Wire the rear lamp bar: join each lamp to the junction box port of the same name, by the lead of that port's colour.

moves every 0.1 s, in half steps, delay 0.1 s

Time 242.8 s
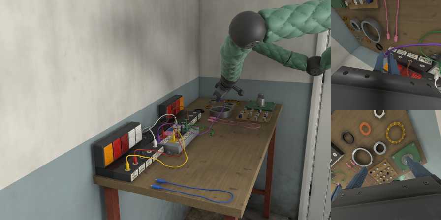C517 R602590739500600500573500568110e718582715 L566613660485572568439547436013e568514512

L476418475516420443500
L454430477518418445500
L438444478520416445500
L427474485523418446500
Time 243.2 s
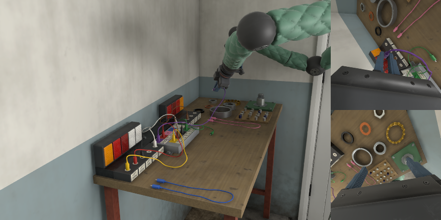C517 R602590739500600500573500568110e718582716 L559597654475572564505567426013e572515500

L417500491525418446500
L416524497527418448500e494530526
L420536499531416448500e494538530
L422542501533416450500e494544534
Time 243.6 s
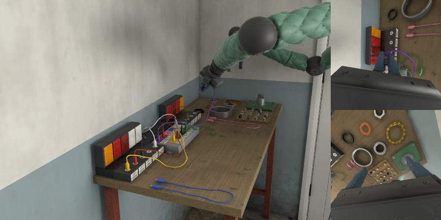C517 R602590739500600500573500568110e718582716 L542599653466572560566564461013e572519499

L418544499535416452500
L418544501535420454500
L418548501537422456500
L426562503537424460500
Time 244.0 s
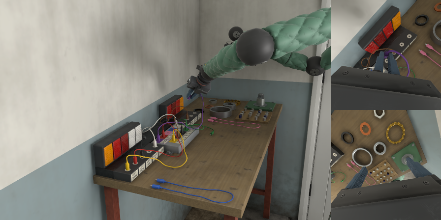C517 R602590739500600500573500568110e718582716 L522610653456571555590532530013e572530505

L440578500538428461500
L470588498532442470500e511576541
L500582494523458478500
L523560488513478489500
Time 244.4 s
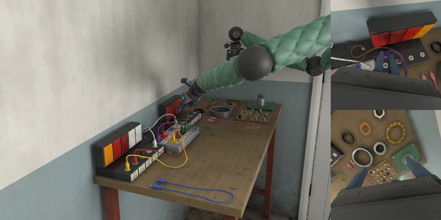C517 R602590739500600500573500568110e718582716 L513626653450570551575504566013e574541509

L535534486
L529510486
L520500493
hold
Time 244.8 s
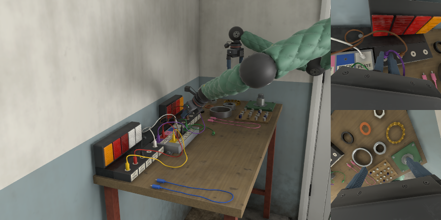C517 R602590739500600500573500568110e718582716 L518633650449569551570499571013e577547508

hold
hold
hold
L504496500500498500500
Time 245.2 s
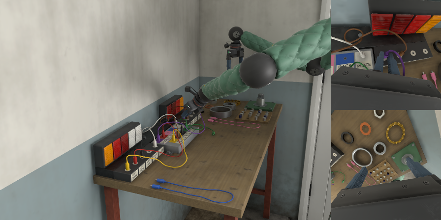C517 R602590739500600500573500568110e718582716 L519633650449570551570499571013e577547508

hold
L504502500
L500510500
L500516500498500502500
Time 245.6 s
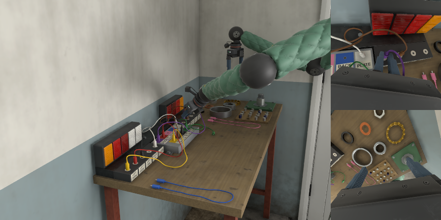C517 R602590739500600500573500568110e718582716 L519634650449570551570499572013e577547508

L500516500
L502516500
L504516500
L502520500
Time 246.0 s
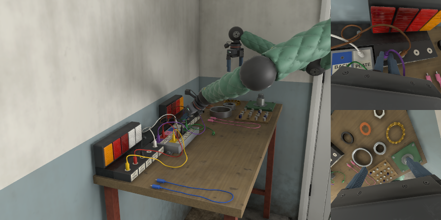C517 R602590739500600500573500568110e718582716 L518637651449569550570500572013e577549509

L502526502
L500528502
hold
L502514500
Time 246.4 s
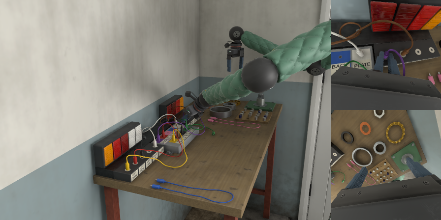C517 R602590738500600500573500568110e718581715 L518639651448568551570500572013e578552510

L502504500
L504500498
Le493496516
hold
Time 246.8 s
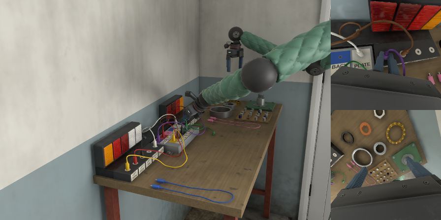C517 R602590739500600500573500568110e718582715 L518639651448569551570500572013e578551510

L504500500
hold
L504500500498500498515
hold
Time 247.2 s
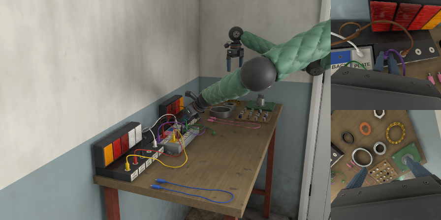C517 R602590739500600500573500568110e718582716 L518639651448569550570500572013e577550510

hold
hold
L511480491
L528456474
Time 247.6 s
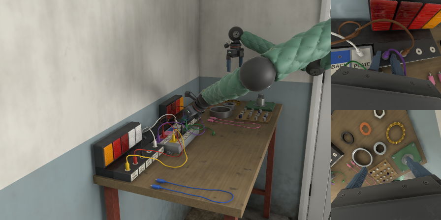C517 R602590739500600500573500568110e718582716 L518640651449570550570500572028e577550510

L538426463498502502500
L538402461494502502500
L540400469474508506500
L549420479445516514500
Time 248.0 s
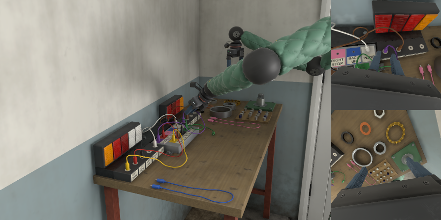C517 R602590739500600500573500568110e718582716 L525624643448571548570503571028e577542501

L561450490423524515500e470476562
L568482496417528511500e469494584
L572502497414532506500e471504602
L570512495416532497500
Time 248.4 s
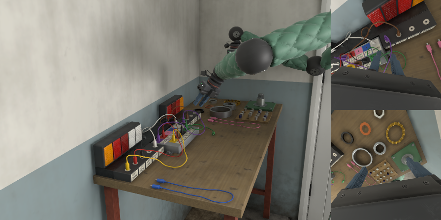C517 R602590739500600500573500568110e718582716 L537616641447583517579541545028e573535508

L570518493413534490500
L568524492415534483500
L561534490416534477500
L553542487420532471500e494520621
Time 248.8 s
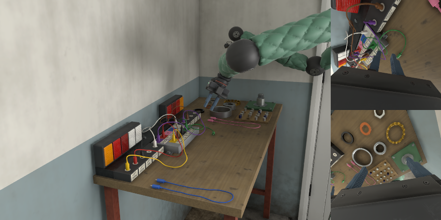C517 R602590739500600500573500568110e718582715 L550621639453586477588547496028e568537528

L539552479426528467500
L523558477431524462500
L510560475446518467500
L503552478462512476500
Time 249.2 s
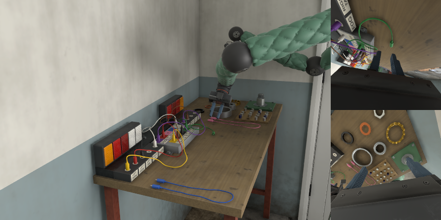C517 R602590739500600500573500568110e718582715 L557633635466575444592513462028e568541547

L501536482481506487500
L501518490494502494500
L502506496
hold
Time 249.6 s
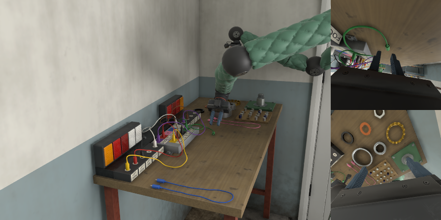C517 R602590739500600500573500568110e718582715 L556640632470570435590499457028e569545553

hold
hold
hold
L499504492500486502500e500496526
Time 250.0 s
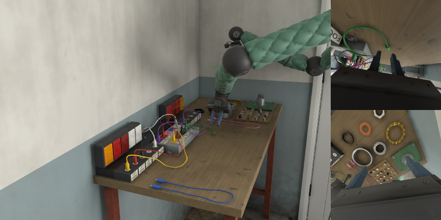C517 R602590739500600500573500568110e718582715 L556640633470570436590500457028e569546553

L497512484500472502500e500494528
L495516480500466500500e502500526
L497518480500468500500e503506522
L499520480500478500500e501500522
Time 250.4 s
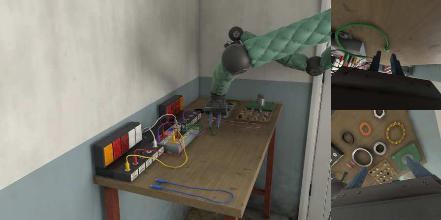C517 R602590739500600500573500568110e718582715 L555644629482570431597500475028e569544555

L499522480e501500520
L501518486e505508514
L501512492
hold
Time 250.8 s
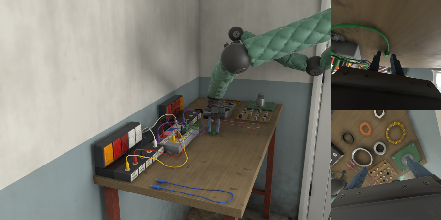C517 R602590739500600500573500568110e718582715 L554648626487570430598500481028e569543556

L502498500
L502496500502500500472
hold
hold
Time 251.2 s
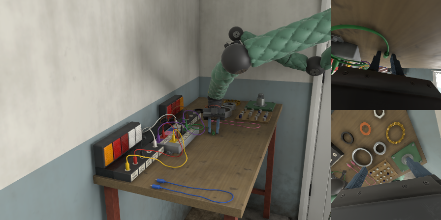C517 R602590739500600500573500568110e718582715 L554649626487571430598500481018e569544555

hold
hold
hold
L504462500500500502500
L502426502507498508500
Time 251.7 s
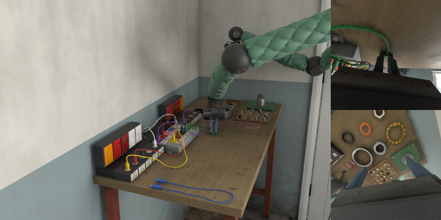C517 R602590739500600500573500568110e718582715 L554649626487571430598500481012e569544555

L500398504523492521500
L499392508540488533500e485448429
L493390522555482541500e489450425
L489406543563478540500e494460440
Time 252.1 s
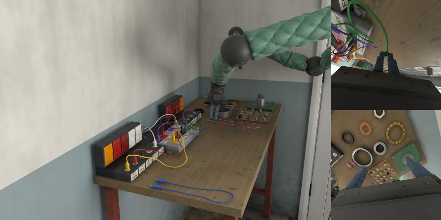C517 R602590739500600500573500568110e718582715 L554628627477580445597521489012e566534543

L481434571569476538500
L476468594570476534500
L473498608572474527500
L473514610576474523500
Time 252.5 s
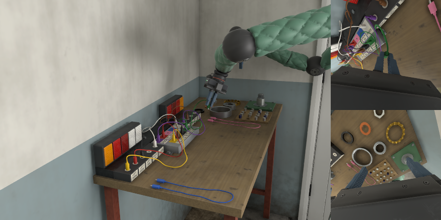C517 R602590739500600500573500568110e718582716 L549617643461590482588543522012e566529532

L473522610579474517500e510546505
L475520608579476511500e513550509
L475520612580478505500e515560519
L477524614576482499500
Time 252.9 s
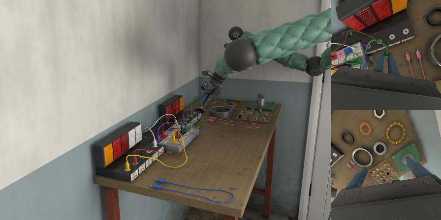C517 R602590739500600500573500568110e718582715 L542621666451584522576528559012e568537532

L477528606560488498500
L480530591542492497500
L486536567524496498500
L494540538510498499500
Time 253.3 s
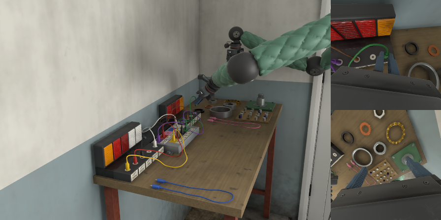C517 R602590739500600500573500568110e718582716 L537627687450571548570501571012e571550537

L501530514e506520536
L502514502
hold
L504500500
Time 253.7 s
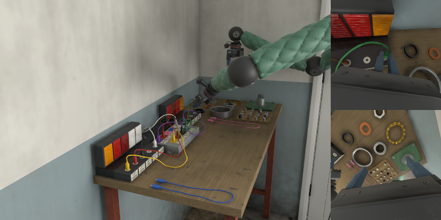C517 R602590739500600500573500568110e718582715 L536633690449570550570500572012e573554541

hold
hold
hold
hold
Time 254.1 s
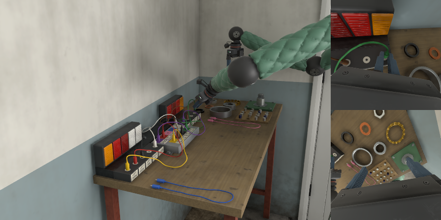C517 R602590739500600500573500568110e718582715 L537633690449571550570500571012e573554542

L500502500
L498506502
L500508502
L502506502
L504508500
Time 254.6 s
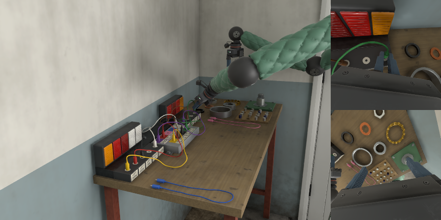C517 R602590739500600500573500568110e718582715 L536635690449570550570500571012e573555543

L504510500
L504514500
L502518500
L502522500
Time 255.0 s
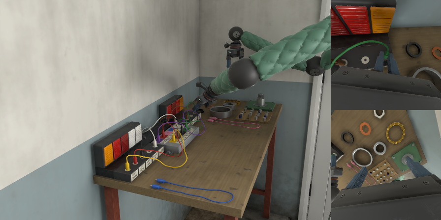C517 R602590739500600500573500568110e718582715 L536637690449570550570500571012e574556543

L500528502
L500524502
hold
L500512500
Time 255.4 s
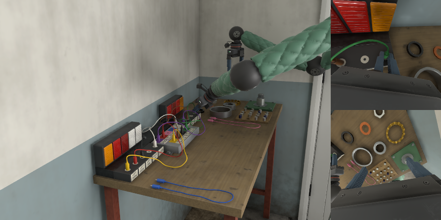C517 R602590738500600500573500568110e718582715 L536639690448569550570500572012e575558544

L502504500
L502502500
hold
hold
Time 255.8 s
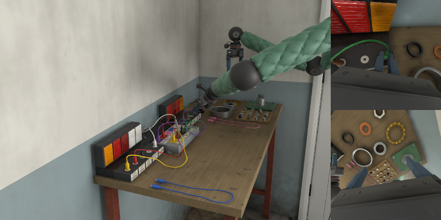C517 R602590739500600500573500568110e718582715 L536639690449570550570500572012e574558543

L502502500
L502502500498500500516
hold
hold
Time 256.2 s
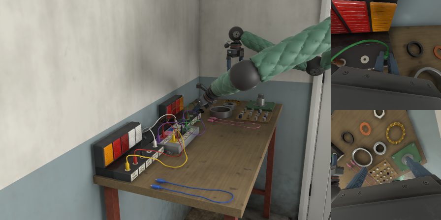C517 R602590739500600500573500568110e718582715 L536639690449570549570501572028e574558544

hold
L508490495
L519470483
L532446470e493480478
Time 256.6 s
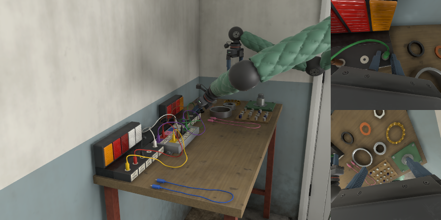C517 R602590739500600500573500568110e718582715 L536639690449571549570501572028e574558543

L536418464500502502500e486462469
L536404468494508506500e484454473
L532412474475528522500e481448487
L533426480458550539500e478440503
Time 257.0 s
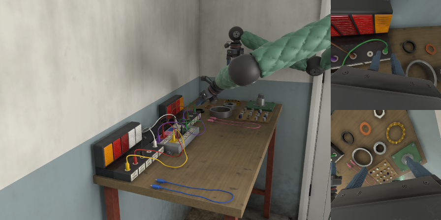C517 R602590739500600500573500568110e718582715 L542625684449570549571503570028e572550535

L539456479447562548500e479440513
L545474477443566550500e483450517
L547494477443564550500e485458523
L547502477443564548500
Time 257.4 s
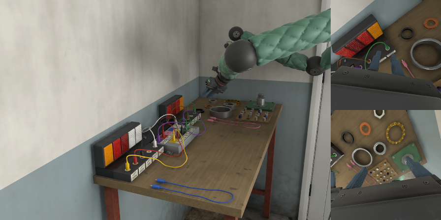C517 R602590739500600500573500568110e718582716 L550615679446570546584546529028e568537533

L545506477441564546500
L545510477439564546500
L543516479439564546500e491470543
L541522483439564544500e489464551
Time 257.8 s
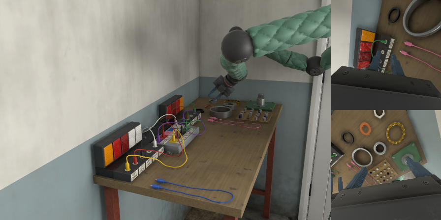C517 R602590739500600500573500568110e718582715 L559616674443570542563571467028e565529537

L535528486437564544500
L531534486437564542500
L523540488436564540500
L514546493436564540500e497470576
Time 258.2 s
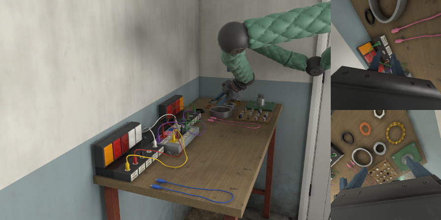C517 R602590739500600500573500568110e718582716 L566623671439570538514557419028e564523546

L502550500438560538500e501484578
L492552505442556534500e506510564
L490550505456540525500e507524548
L490542503473526516500e506528530
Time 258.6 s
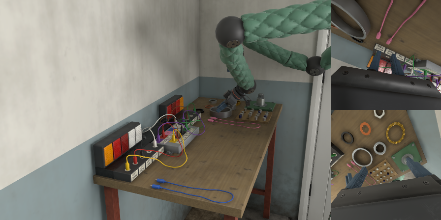C517 R602590739500600500573500568110e718582715 L566633671437569535465514407028e563519558

L496524502488512507500e507534516
L500512500e506532504
Le504520504
L502498500
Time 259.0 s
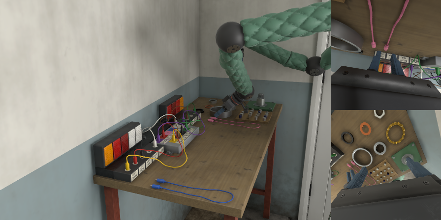C517 R602590739500600500573500568110e718582715 L564640671436569534454500411028e564525559

hold
hold
hold
hold
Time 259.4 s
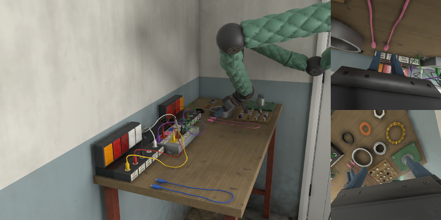C517 R602590739500600500573500568110e718582715 L564640672436569534454500411028e564525559

L494504504
L485512509498500498500
L479516511
L481516513498498498500
